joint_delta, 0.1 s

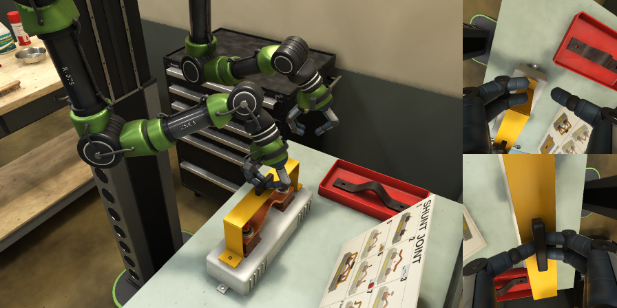R joints -36 -2 115 -20 -84 -147, 423 -12 1054, -8 0 -100, -100 0 8, 8, tips 0 -12 128, 12 13 130, -12 13 130. L joints -6 -12 129 -16 -80 -157, 429 218 1082, 0 0 -100, 94 34 0, 28, tips 0 23 129, 12 -22 131, -12 -22 131. Torso joints 816. Base. Camera 755 -584 1683, -47 63 -62, 81 58 -2

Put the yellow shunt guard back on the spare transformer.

R500497492499511504492t500513492i500487493m500487493 Lt500500499i500500500m500500500 B500500500
